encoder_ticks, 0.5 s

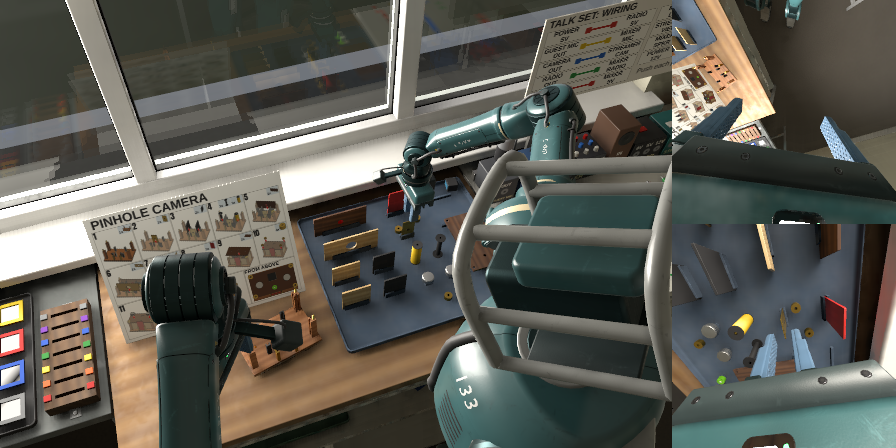R joints 74 94 -111 92 -90 53 -38, 288 -571 102, 1 0 -100, 58 -81 1, 22. L joints 122 34 -79 93 -60 115 -112, 390 147 566, 0 0 -100, 0 100 0, 110. Torso joints 500. Base. Camera 171 393 1226, 19 -60 -77, -96 -28 -2
2894,3115,787,3090,1023,2652,1614,22,3431,2440,1147,3109,1368,3358,778,110,500,0,0,2048

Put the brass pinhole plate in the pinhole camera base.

2851,3058,756,3036,1049,2579,1610,22,3431,2440,1147,3109,1368,3358,777,110,500,0,0,2048
